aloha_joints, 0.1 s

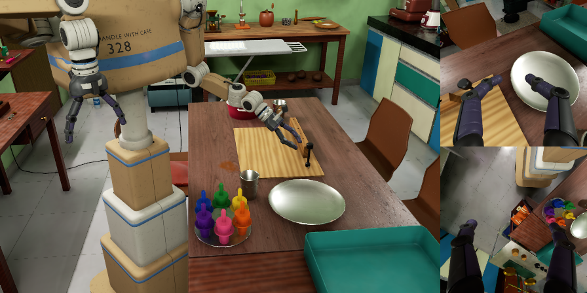R joints 116 43 -101 128 -84 19 84, 309 -269 463, 0 0 -100, 0 100 0, 126, tips 0 -74 146, 0 74 147. L joints -15 7 17 93 -3 -26 106, 400 464 180, 76 27 -60, 36 -93 3, 40, tips 0 29 146, 0 -28 147. Torso joints 716. Base. Camera 1178 -628 882, -65 59 -48, 68 74 -2
[-0.265, 0.130, 0.291, 1.616, -0.052, -0.462, 1.844, 0.32, 0.000, 0.029, 0.146, 0.000, -0.028, 0.147, 2.029, 0.752, -1.768, 2.239, -1.458, 0.334, 1.473, 1.00, 0.000, -0.074, 0.146, 0.000, 0.074, 0.147, 0.716, 0.000, 0.000, 0.000]

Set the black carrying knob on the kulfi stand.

[-0.221, 0.139, 0.357, 1.565, 0.020, -0.506, 1.860, 0.32, 0.000, 0.029, 0.146, 0.000, -0.028, 0.147, 2.029, 0.752, -1.769, 2.239, -1.458, 0.333, 1.473, 1.00, 0.000, -0.074, 0.146, 0.000, 0.074, 0.147, 0.716, 0.000, 0.000, 0.000]
